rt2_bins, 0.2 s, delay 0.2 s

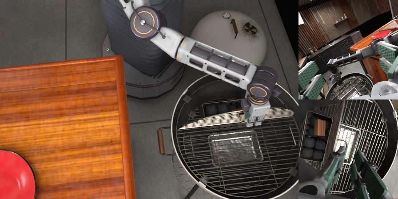R 802 -329 915, 21 -1 -98, 69 -71 15, 22. L 414 -25 1315, 33 -94 -7, -94 -31 -15, 112. Camera 749 -850 1927, -26 31 -91, 78 62 -1

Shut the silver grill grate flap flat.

0 126 130 128 131 132 128 205 128 128 128 128 128 128 0
